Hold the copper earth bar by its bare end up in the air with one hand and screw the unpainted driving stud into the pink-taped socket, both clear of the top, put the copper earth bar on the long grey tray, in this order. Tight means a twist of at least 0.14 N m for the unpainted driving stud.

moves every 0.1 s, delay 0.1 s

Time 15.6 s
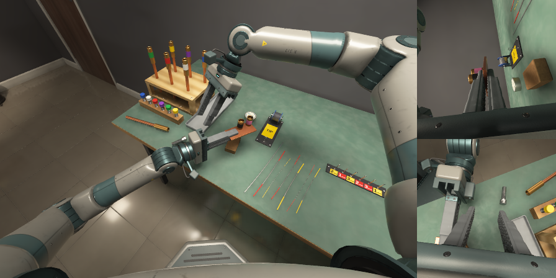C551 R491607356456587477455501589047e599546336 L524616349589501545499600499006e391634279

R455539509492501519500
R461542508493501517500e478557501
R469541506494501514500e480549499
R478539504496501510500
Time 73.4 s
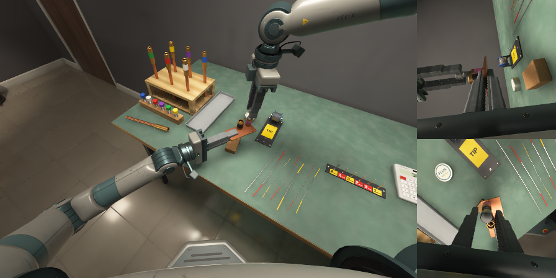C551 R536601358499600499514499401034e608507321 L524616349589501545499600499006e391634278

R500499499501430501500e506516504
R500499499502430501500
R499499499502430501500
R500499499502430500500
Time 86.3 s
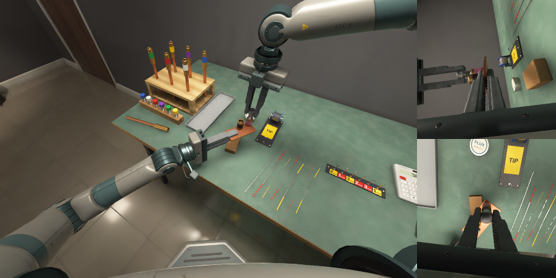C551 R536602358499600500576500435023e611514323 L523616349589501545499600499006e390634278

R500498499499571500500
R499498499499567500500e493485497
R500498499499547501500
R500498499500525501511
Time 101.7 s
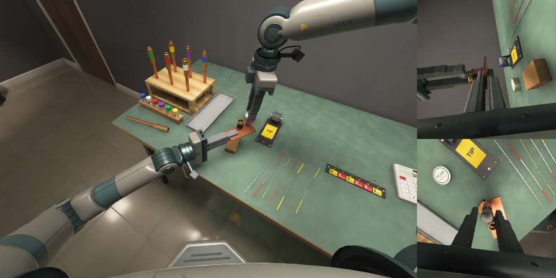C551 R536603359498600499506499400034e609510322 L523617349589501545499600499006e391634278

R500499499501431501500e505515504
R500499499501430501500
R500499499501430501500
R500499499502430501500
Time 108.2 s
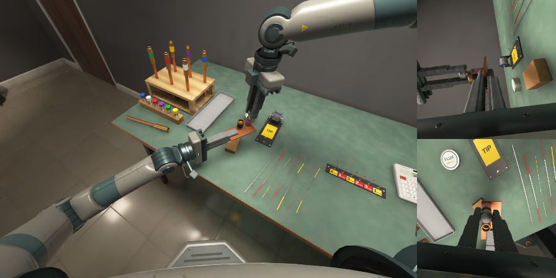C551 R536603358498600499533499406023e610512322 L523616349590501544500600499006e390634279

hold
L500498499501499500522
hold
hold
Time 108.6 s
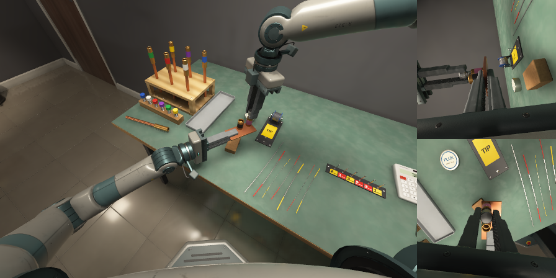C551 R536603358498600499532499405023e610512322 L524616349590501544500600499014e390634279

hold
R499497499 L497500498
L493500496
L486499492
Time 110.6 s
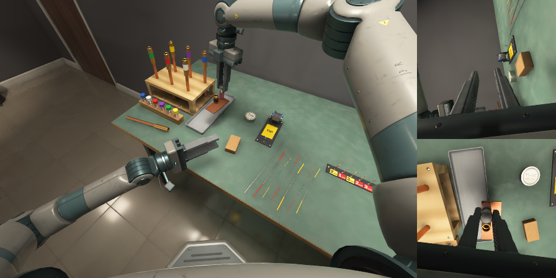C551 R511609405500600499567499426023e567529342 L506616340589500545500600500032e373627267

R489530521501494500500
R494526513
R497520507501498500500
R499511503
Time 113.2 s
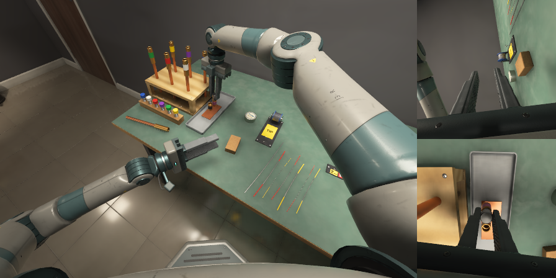C551 R505629416500600499576500435023e549548344 L506616340589500545500600500032e373627267

hold
hold
R501499498500500500500 L501499499
hold
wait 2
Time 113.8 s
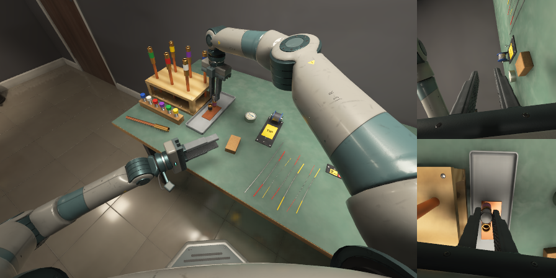C551 R505630416499600499576500435023e549549344 L506616340589500545500600500032e373627267

hold
hold
R501500498
hold
R501501498
hold
hold
R501501498500500500519
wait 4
R501499498
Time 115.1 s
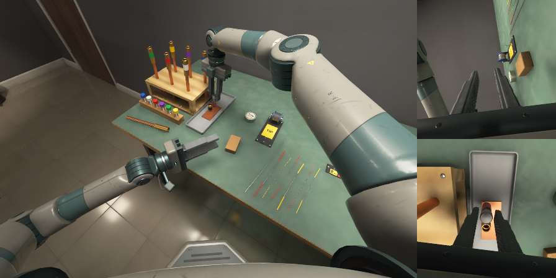C551 R505630416499600499576500435042e548549344 L506616340589500545500600500032e373627267

R501496498
R501493498
R501487498
R501479498500500500503
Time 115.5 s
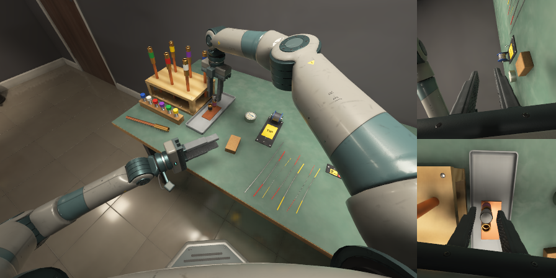C551 R505630416499600499576500435042e549549344 L506616340589500545500600500032e373627267

R502470496500500500504
R503462492
R505455485
R506449479
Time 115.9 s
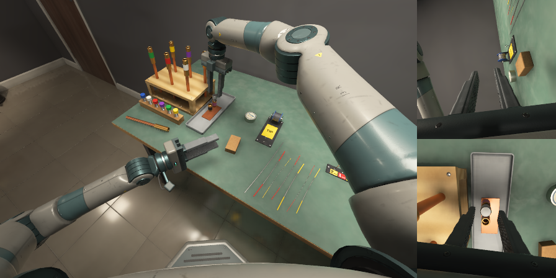C551 R506621415499600499576500435046e551543344 L506616340589500545501600500032e373627267

R508448475500500500504e528460494
R508451474e525463493
R507459477e519470493
R505470483
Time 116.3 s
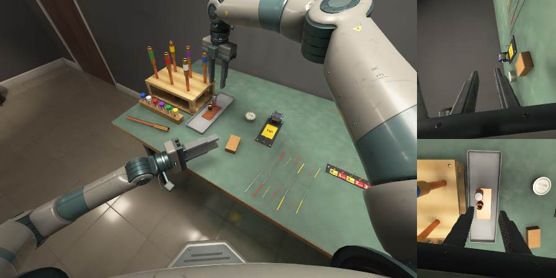C551 R508604409500600500576500435050e561529342 L506616340589500545500600500032e373627267

R504482490
R502491494
R501497497
hold
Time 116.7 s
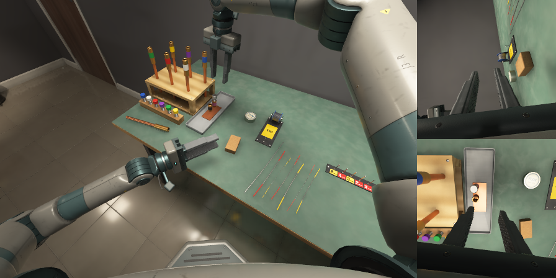C551 R509597404500600499576500435050e565523341 L506616340589500545500600500032e373627267

hold
hold
hold
hold
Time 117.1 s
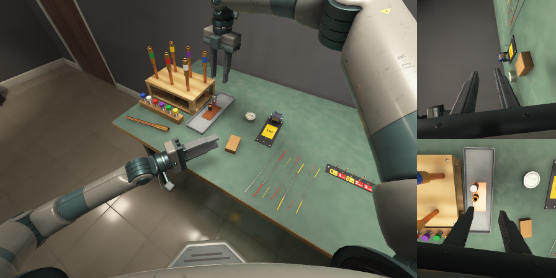C551 R509597404499600499576500435050e565523340 L506616340589500545500600500032e373627267

hold
hold
hold
hold
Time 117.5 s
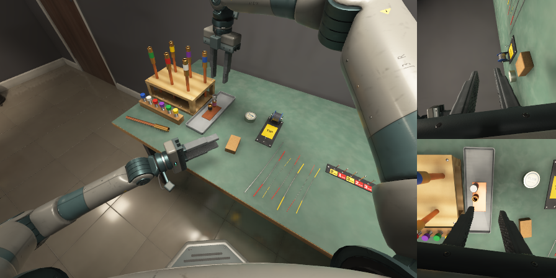C551 R509597404499600499576500435050e565523340 L506616340589500545500600500032e373627267

done
